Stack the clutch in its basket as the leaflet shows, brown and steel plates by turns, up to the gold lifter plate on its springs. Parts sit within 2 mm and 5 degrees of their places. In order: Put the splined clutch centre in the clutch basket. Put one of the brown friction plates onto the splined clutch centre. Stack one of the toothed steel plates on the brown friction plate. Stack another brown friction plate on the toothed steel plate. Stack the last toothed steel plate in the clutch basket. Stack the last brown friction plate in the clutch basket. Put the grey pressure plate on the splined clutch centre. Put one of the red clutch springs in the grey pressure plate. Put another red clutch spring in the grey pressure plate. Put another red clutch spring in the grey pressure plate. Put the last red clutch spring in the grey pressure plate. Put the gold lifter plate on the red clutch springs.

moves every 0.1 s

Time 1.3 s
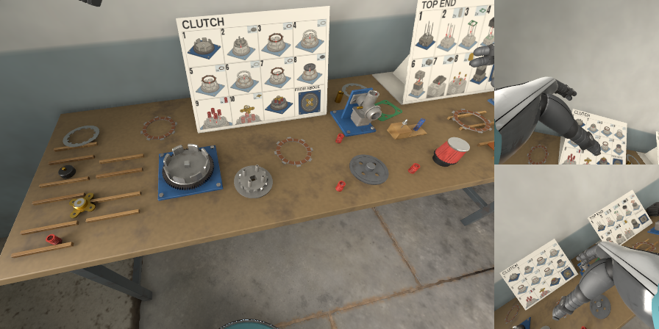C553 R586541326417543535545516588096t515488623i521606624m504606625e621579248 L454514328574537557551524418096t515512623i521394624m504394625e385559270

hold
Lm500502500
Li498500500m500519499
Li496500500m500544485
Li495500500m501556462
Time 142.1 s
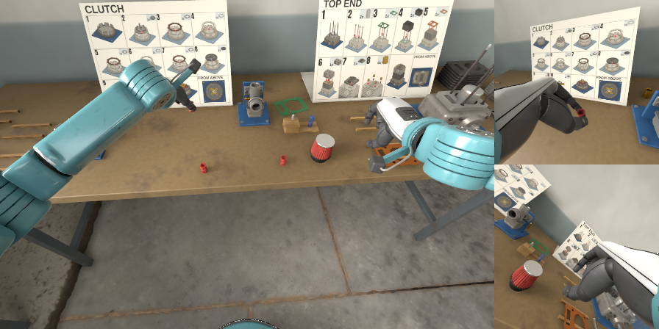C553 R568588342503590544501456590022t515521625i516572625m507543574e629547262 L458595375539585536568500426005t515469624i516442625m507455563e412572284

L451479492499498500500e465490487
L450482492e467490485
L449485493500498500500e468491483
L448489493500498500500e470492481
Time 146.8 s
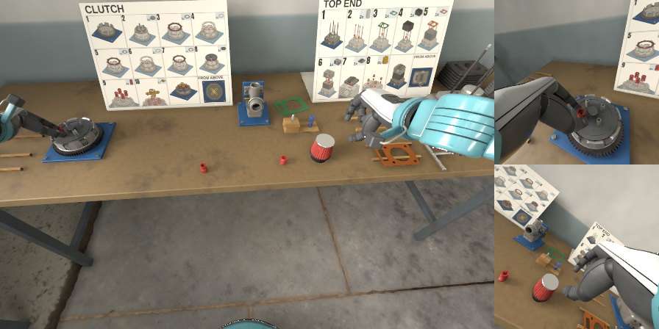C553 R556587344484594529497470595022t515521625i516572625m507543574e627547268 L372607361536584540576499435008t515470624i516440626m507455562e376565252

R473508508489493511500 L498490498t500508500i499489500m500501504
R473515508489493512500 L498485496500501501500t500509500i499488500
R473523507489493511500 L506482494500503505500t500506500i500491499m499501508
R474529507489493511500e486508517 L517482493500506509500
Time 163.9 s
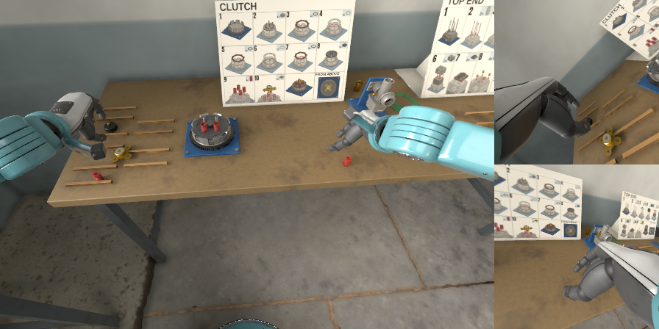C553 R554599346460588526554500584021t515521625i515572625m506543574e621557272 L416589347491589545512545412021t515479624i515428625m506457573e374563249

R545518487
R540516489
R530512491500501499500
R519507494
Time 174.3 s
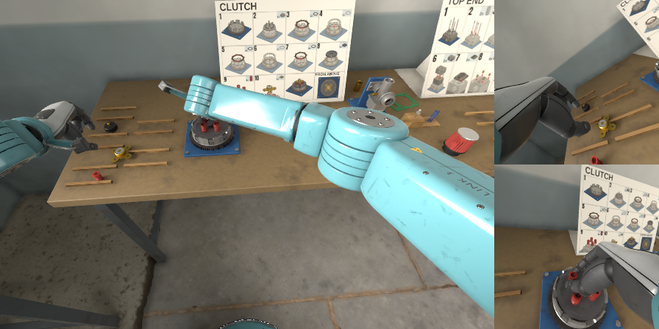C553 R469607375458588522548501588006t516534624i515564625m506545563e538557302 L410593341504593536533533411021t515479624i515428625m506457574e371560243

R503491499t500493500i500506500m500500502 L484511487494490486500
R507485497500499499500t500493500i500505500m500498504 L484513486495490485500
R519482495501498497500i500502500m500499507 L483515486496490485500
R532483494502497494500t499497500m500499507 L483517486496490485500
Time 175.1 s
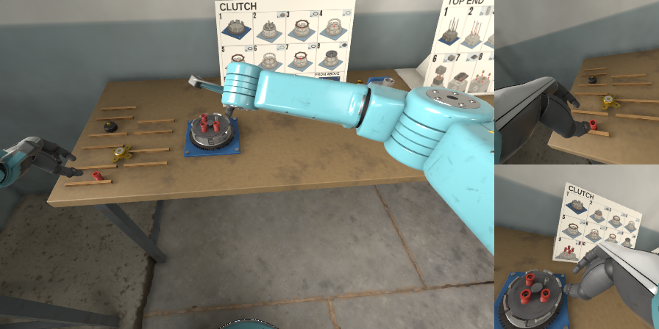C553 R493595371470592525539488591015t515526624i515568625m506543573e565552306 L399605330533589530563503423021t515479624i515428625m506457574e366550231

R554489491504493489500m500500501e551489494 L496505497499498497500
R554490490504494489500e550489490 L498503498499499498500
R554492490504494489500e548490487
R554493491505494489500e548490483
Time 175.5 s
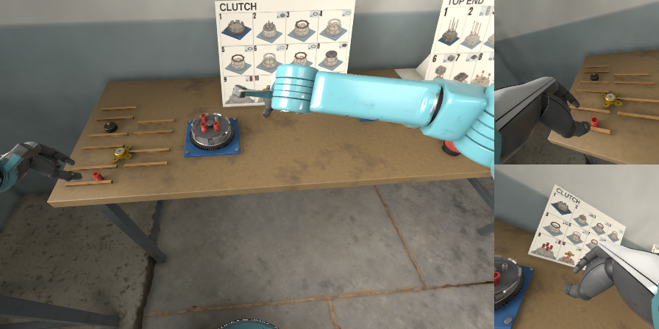C553 R513592368480594529529478593015t515526624i515568625m506543574e586548303 L397606329536588530565500424021t515479624i515428625m506457574e366549230

R554495490505493490500e547491479
R554496490505493490500e547493474
R554497490506494490500e545494470
R554499490506494491500e542494467
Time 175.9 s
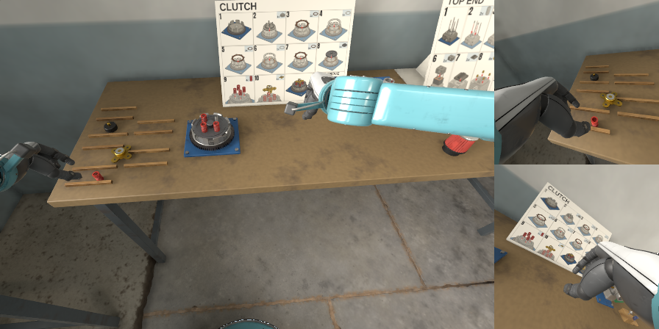C553 R536589364491593535516467593015t515526624i515568625m506543574e606545292 L398606329536588530565500424021t515479624i515428625m506457574e366549230

R554499490506494491500e541494463
R552499490506494491500e536495462
R542499492505495493500
R530500494504496495500
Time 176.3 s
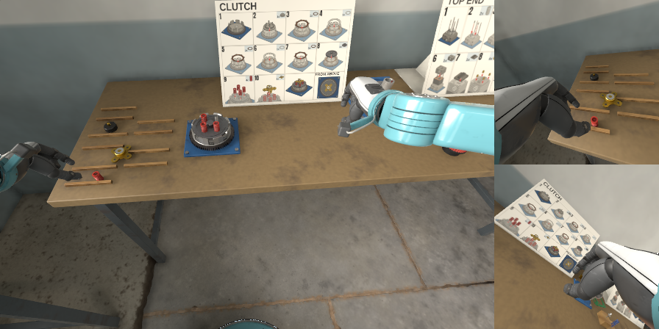C553 R560589360500590544502456590015t515526624i515568625m506543574e621543277 L398606329536588530565500424021t515479624i515428625m506457574e366549230

R516500497502498497500
hold
hold
hold
hold
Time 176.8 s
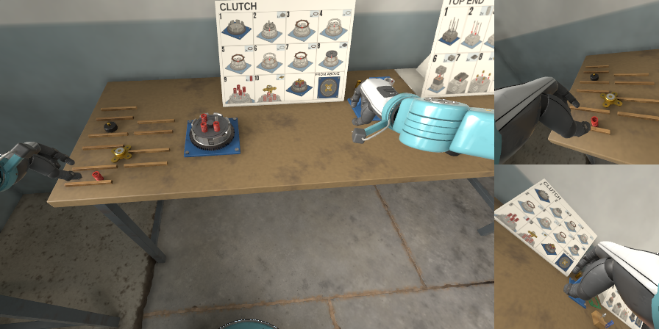C553 R565589359502589546499454589015t515526624i515568625m506543574e624543274 L398606329536588530565500424021t515479624i515428625m506457574e366549230

L504510503500499500500
L508520507
L510525509
L509523508501500500500
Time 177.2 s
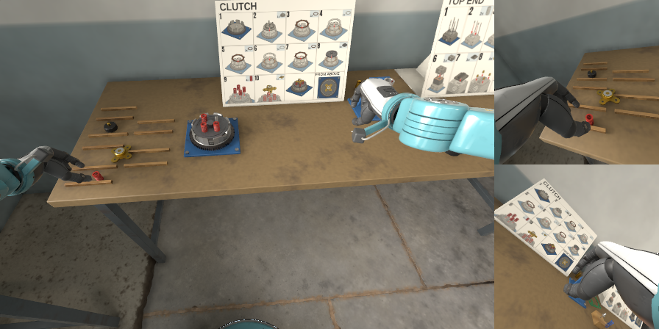C553 R565589359502589545499455589015t515526624i515568625m506543574e624543274 L400613331536588530566500424021t515479624i515428625m506457574e368556233

L508517506
R500500500 L505511504
L503506502
hold
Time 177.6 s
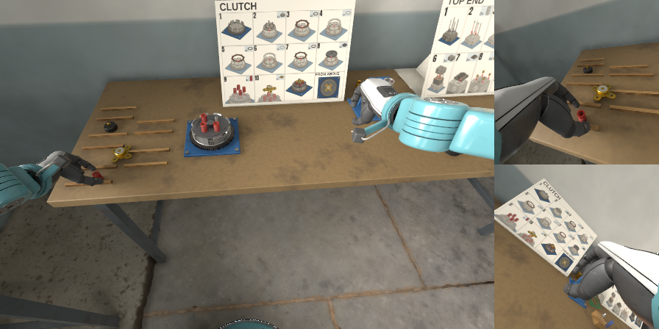C553 R565588359502589546499454589015t515526624i515568625m506543574e624543274 L403618333536588531565500424021t515479624i515428625m506457574e370561235

hold
hold
Lt500495500i500503500
hold
Li500504500
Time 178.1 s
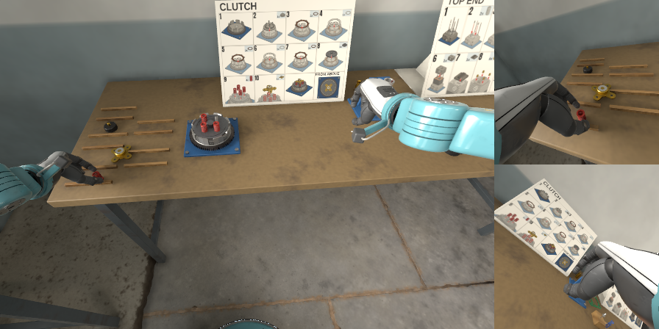C553 R565589359502589546499454589015t515526624i515568625m506543574e624543274 L403618333536588531566500424016t515475624i515430625m506457574e370561235

Lt500496500i500503500
Lt500497500i500503500
Lt500497500i500504500
Lt500496500
Li500504500
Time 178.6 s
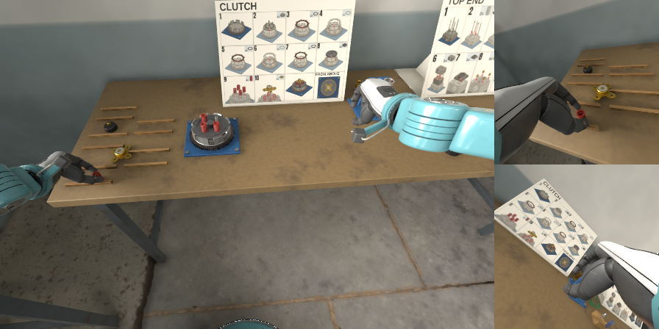C553 R565589359502589546499454589015t515526624i515568625m506543574e624543274 L403618333536588531566500424010t515471624i515434625m506457574e370561235

Lt500496500i500504500
Lt500497500i500504500
Lt500496500i500504500
Lt500496500i500504500
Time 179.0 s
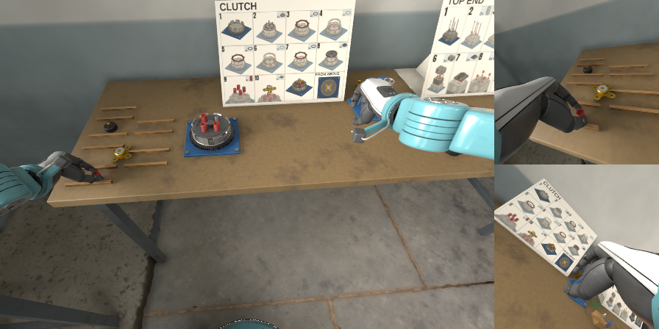C553 R565589359502589546499454589015t515526624i515568625m506543574e624543274 L403618333536588531566500424005t515467624i516438625m506457574e370561235

Lt500499500i500501500
Lt500496498i500504498m500500499
Lt500492497i501508497m500500497
Lt501490497i502509497
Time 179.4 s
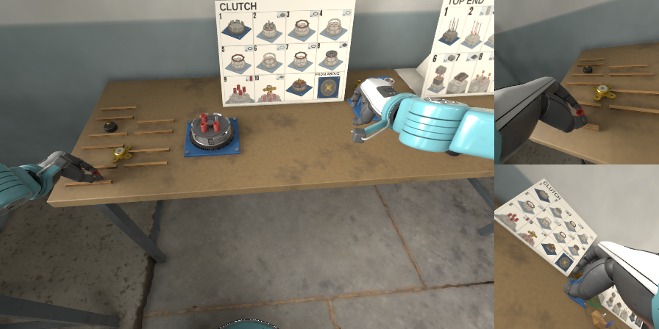C553 R565589359502589546499454589015t515526624i515568625m506543574e624543274 L403618333536588531566500424003t515466624i516439625m506457573e370561235

Lm500500497
Lm500500497
Lm500500497
Lm500500497
hold
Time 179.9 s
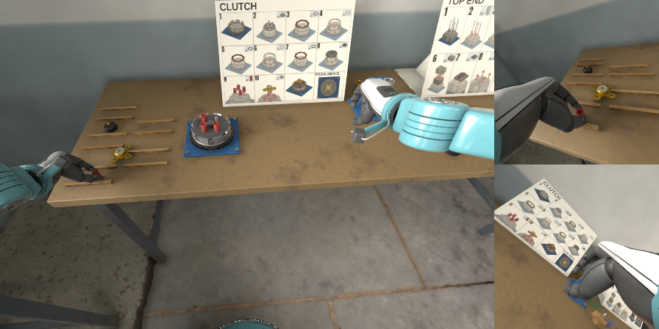C553 R565589359502589546499454589015t515526624i515568625m506543574e624543274 L403618333536588531566500424002t515465624i516439625m506457569e370561235

Rt500494500i500505500 L500495500m500500497
Rt500489500i500511500 L499485500
Rt500484500i500516500 L503476503
Rt500488500 L512469507m500500497
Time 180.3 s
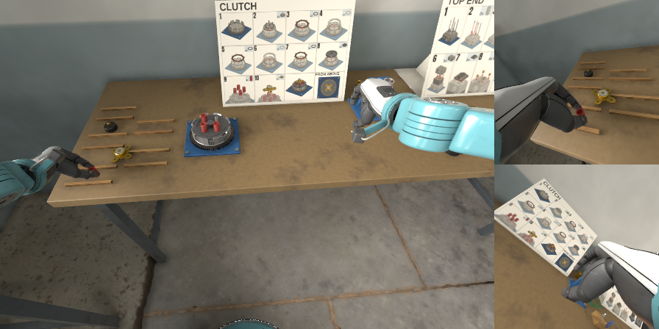C553 R565589359502589546499454589025t515519625i515575625m506543574e624543274 L402614333536588531566500425002t515465624i516439625m506457566e369559235

L524469513500499500500e506505520
L535472520500498500500
L542475524500497500500m500499499
L544475525499497500500
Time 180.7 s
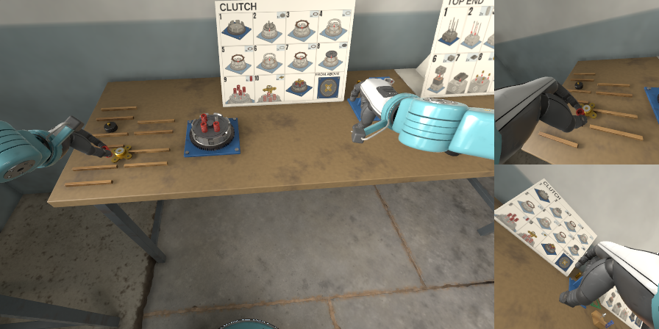C553 R565589359502589546499454589040t515510625i515584625m506543574e624543274 L414602340535588532567500426002t515465624i516439625m507457564e374565247

L544477525500498500500
L546480526500498500500
L547485527500497500500e538508547
L548490527500497500500e541504544
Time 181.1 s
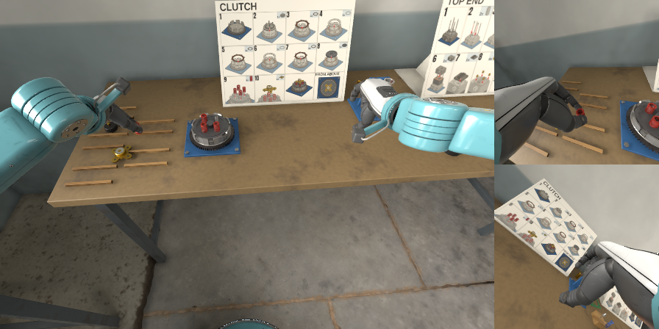C553 R565589359502589545499455589040t515509625i515584625m506543574e624543274 L435592352534588533570500429003t515465624i516439625m507456563e389571267

L548496527501497500500e543504539
L549502527501497500500e546504534
L548508527500497500500t502492498e547502530
L548512527500497500500e548501526
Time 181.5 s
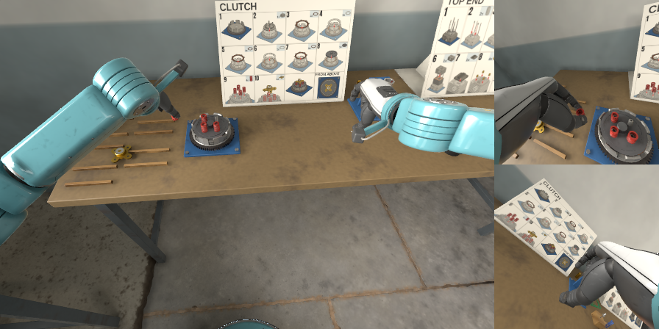C553 R565589359502589545499455589040t515509625i515584625m506543574e624543274 L453592362533588534573500432003t515465624i516439625m507456563e408573282

L546514526e547500521
L543514524501498500500e546498517
L535512520501498500500e539496512
L524508514501498500500
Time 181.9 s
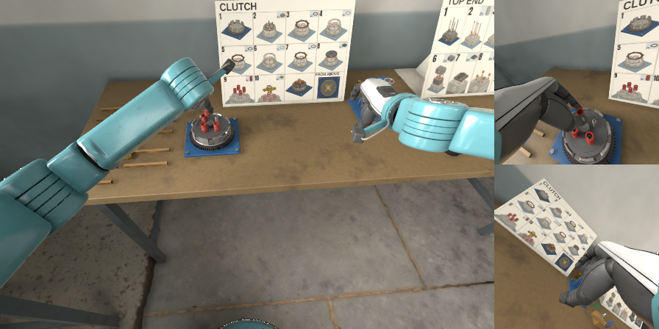C553 R565589359502589546499454589040t515509625i515584625m506543574e624543274 L472598373531588535575500434003t516466624i516439625m507456563e427572289

L513505508
L507503504
hold
L501501501
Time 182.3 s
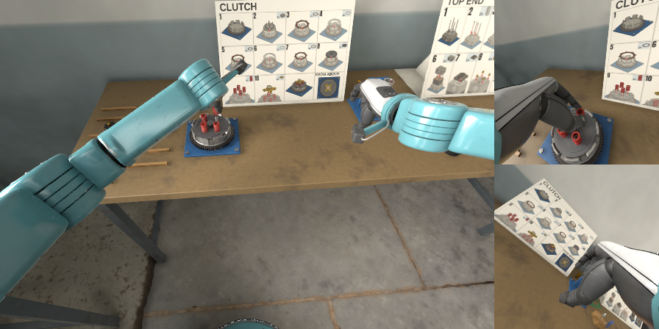C553 R565589359502589546499454589040t515509625i515584625m506543574e624543274 L477600376530588536576500435003t516466624i516439625m507456563e432571291

hold
hold
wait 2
L499501500
L499503499
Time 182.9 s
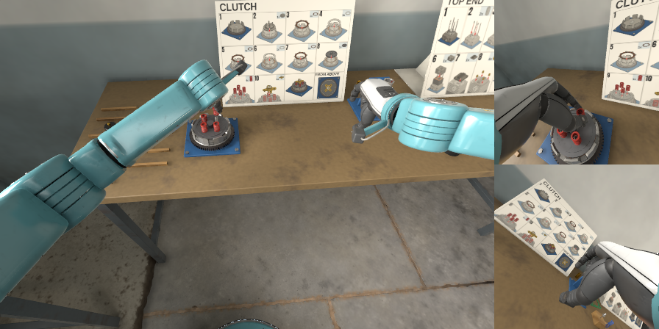C553 R565589359502589546499454589040t515509625i515584625m506543574e624543274 L477600376531588536576500435003t516466624i516439625m507456563e431571291

L500505499
L500506499
L500506500
L500505500
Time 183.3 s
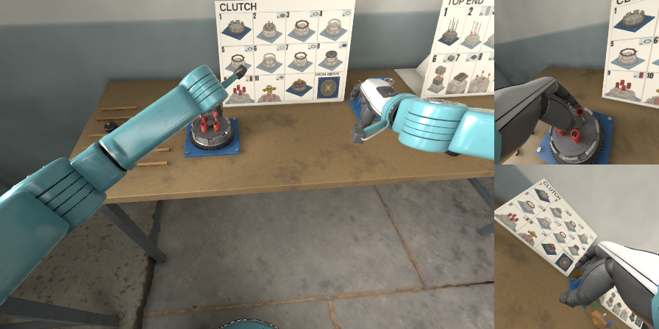C553 R565589359502589546499454589040t515509625i515584625m506543574e624543274 L477602376530588536576500435003t516466624i516439625m507456563e431572290

L500505500
L500505500
L500505500
L500505500
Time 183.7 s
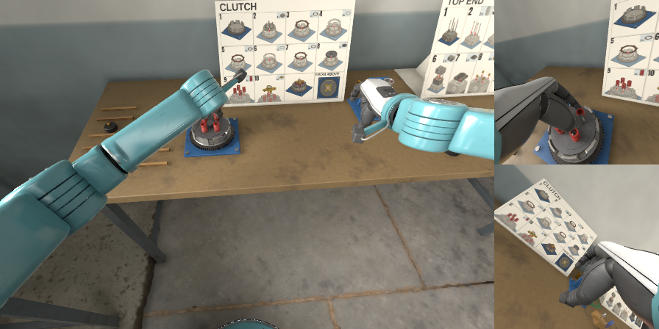C553 R565589359502589546499454589040t515509625i515584625m506543574e624543274 L477604376531588536576500435003t516466624i516439625m507456563e432573290

L500506500
L500506500
L500506500
L500505500
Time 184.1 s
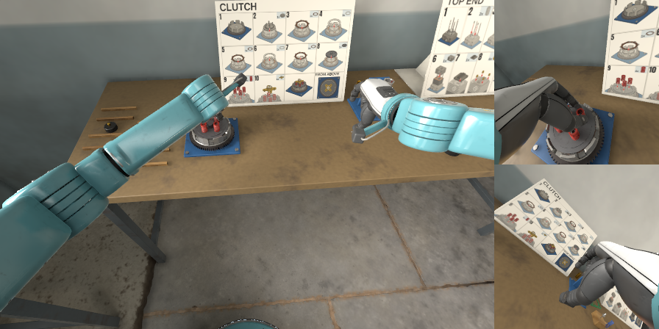C553 R565589359502589546499454589040t515509625i515584625m506543574e624543274 L477607376530588536576500435003t516466624i516439625m507456563e432574289

L500504500t502491497
hold
hold
L500500500
hold
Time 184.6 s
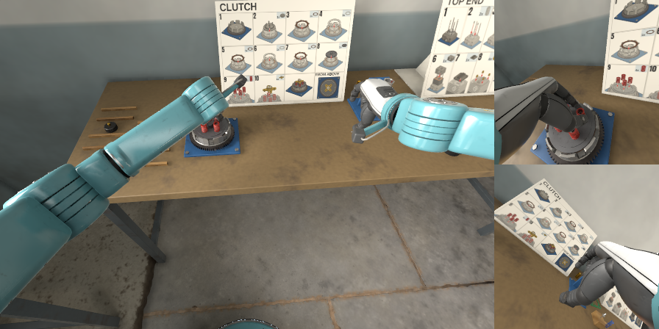C553 R565589359502589546499454589040t515509625i515584625m506543574e624543274 L477607376530588536576500435003t517465624i516439625m507456563e432574289

hold
hold
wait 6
L500500500t501493498i500507498
L500499500t500497499i500503499
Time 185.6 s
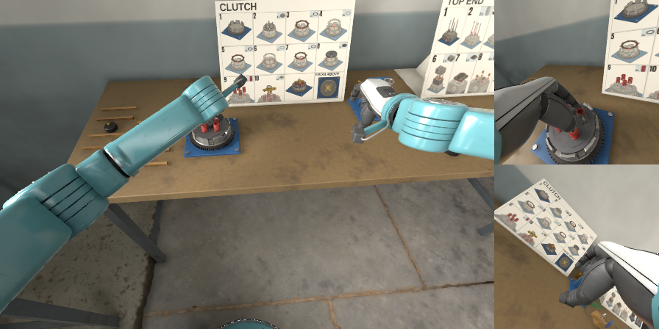C553 R565589359502589546499454589040t515509625i515584625m506543574e624543274 L477607376530588536576500435003t517465624i516439625m507456563e432574289

L500498500t500501500i500499500
L500498500t500501500
L500497500t500502500i500498500
L500496500t500502500i500498500
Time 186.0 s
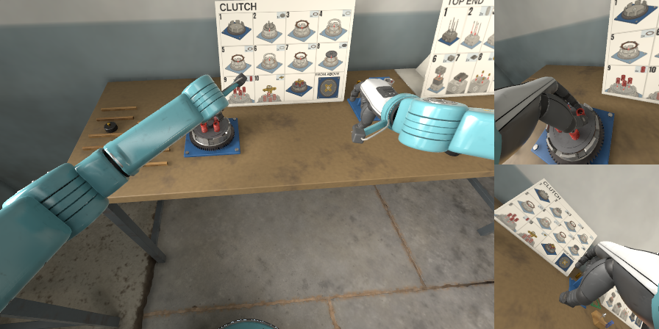C553 R565589359502589546499454589040t515509625i515584625m506543574e624543274 L477607376531588536576500435005t516467624i516437625m507456563e432574289

L498491498t500505500i500495500
L494485495t500512500i500490500m500501505
L483482492500502500500t499511500m500502507
L470481490500505500500i499494500m500502507
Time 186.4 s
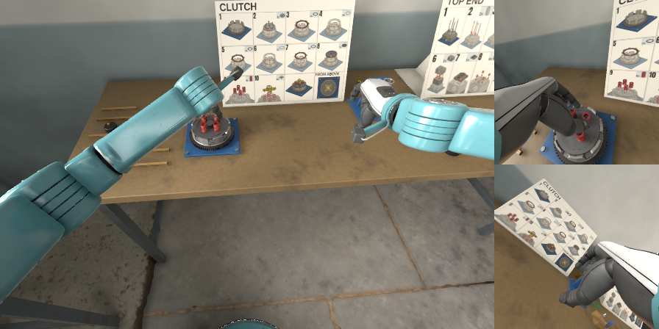C553 R565589359501589546499454589040t515509625i515584625m506543574e623543274 L474601374531588536575501434019t516476624i516428625m507457567e428574289

L459483487500508499500m500500506
L453483485500510499500m500499504e447496482
L450485485500511500500m500499503e446493478
L448488485500511500500e449492474
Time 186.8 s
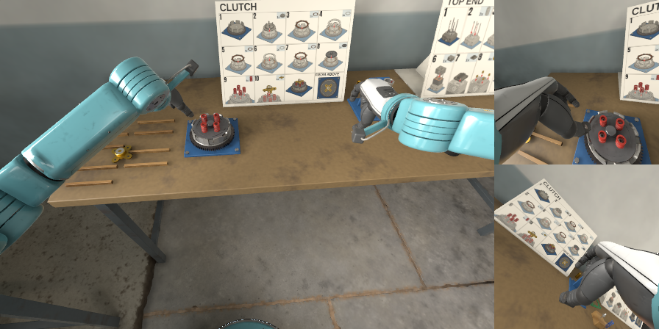C553 R565589359501589546499454589040t515509625i515584625m506543574e624543274 L455594368536588532566501425023t515480624i515426625m507457573e407573281

L448494484500511499500e452494470
L447500484500511499500e454492466
L448508484500510499500
L449513484500510500500
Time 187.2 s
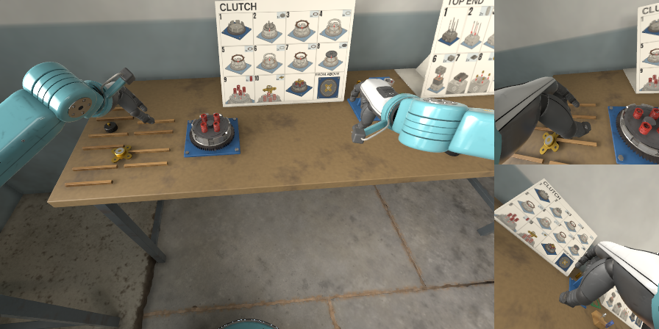C553 R565589359501589546499454589040t515509625i515584625m506543574e624543274 L434593361541587526554500416023t515480624i515426625m507457574e388569267

L451519485500510500500
L452522486500510499500
L455523487500509499500
L460521488500508500500
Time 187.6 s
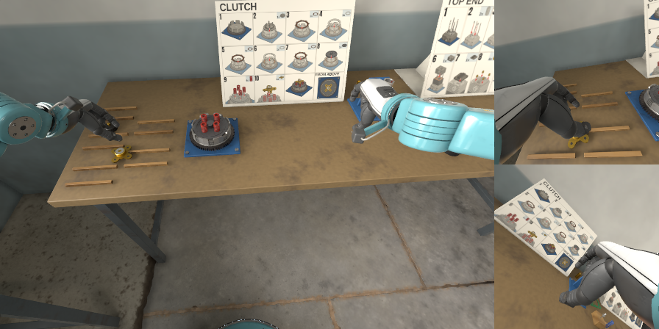C553 R565589359501589546499454589040t515509625i515584625m506543574e624543274 L416601355545587521542500409023t515480624i515426625m507457574e377566253

L471516491500506500500
L481510494500504500500
L490506497
L495503498
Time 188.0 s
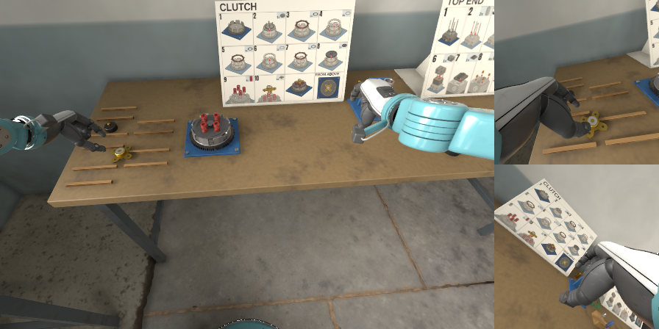C553 R565589359502589546499454589040t515509625i515584625m506543574e624543274 L405607352546587518535500406023t515480624i515426625m507457574e375564249

L498501499
hold
hold
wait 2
L505510503499501500500
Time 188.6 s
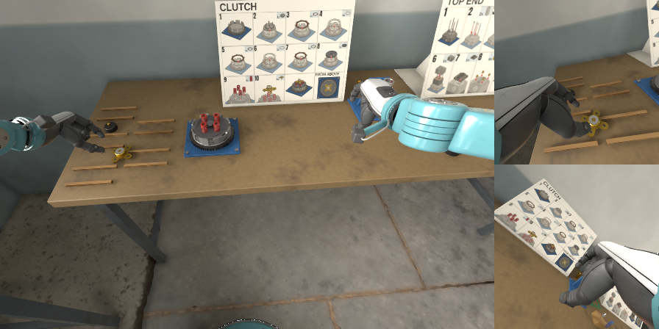C553 R565589359502589546499454589040t515509625i515584625m506543574e624543274 L404607351546587517535500406023t515480624i515426625m507457574e374564248

L510520505
L512524505
L511522504
L509517503
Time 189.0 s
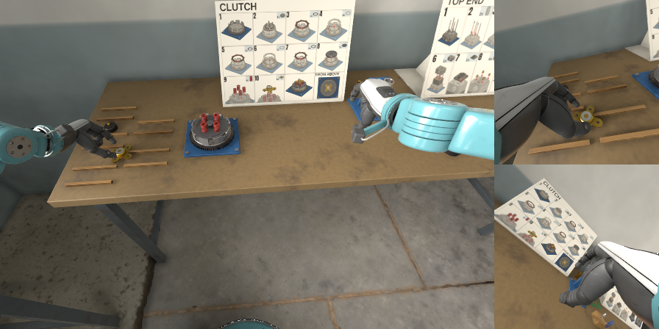C553 R565589359502589545499455589040t515509625i515584625m506543574e624543274 L408616353546587516534499406023t515480624i515426625m507457574e378569251

L507512502
L503506501
hold
hold
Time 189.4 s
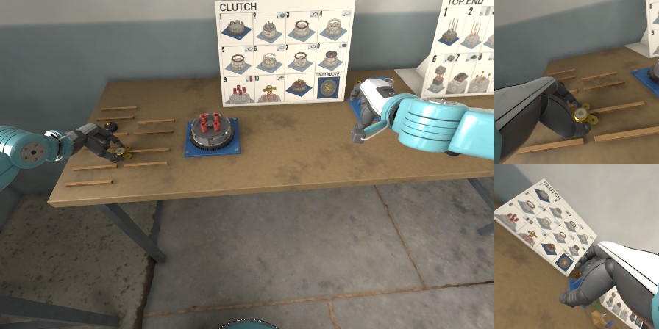C553 R565589359502589546499454589040t515509625i515584625m506543574e624543274 L410619354546587516534499406023t515480624i515427625m507457574e379571252

Lt500496500i500504500
hold
hold
L500500500t500497500i500504500
Lt500497500i500504500
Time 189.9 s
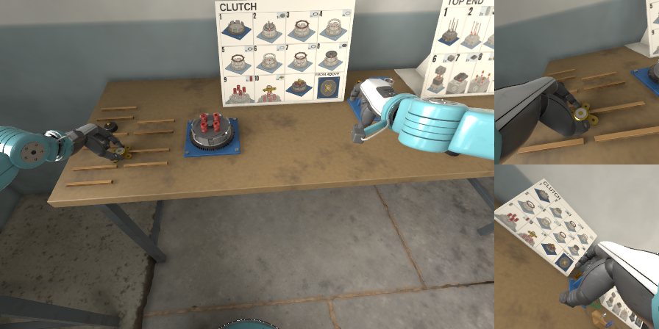C553 R565589359502589546499454589040t515509625i515584625m506543574e624543274 L410619354546587516534499406017t516476624i515431625m507457574e379571252

hold
Lt500497500i500504500
Lt500502500i500502500
Lt500498499i501503499
Lt500494498i501506498m500500498
Lt500490498i501509498m500500497
Lm500500497
